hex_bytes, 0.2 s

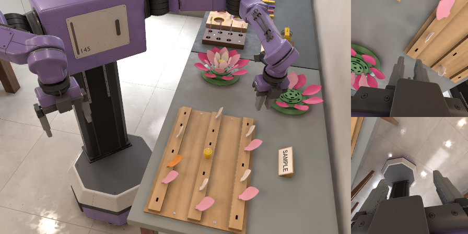R -274 607 588, 0 100 0, -86 0 -51, 94. L 295 715 784, -2 99 12, -98 0 -18, 23. Base. Camera 840, 1 70 71, 100 -1 0

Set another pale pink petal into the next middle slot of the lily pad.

8008008008008008000008DF9387E978483937DC15800800800
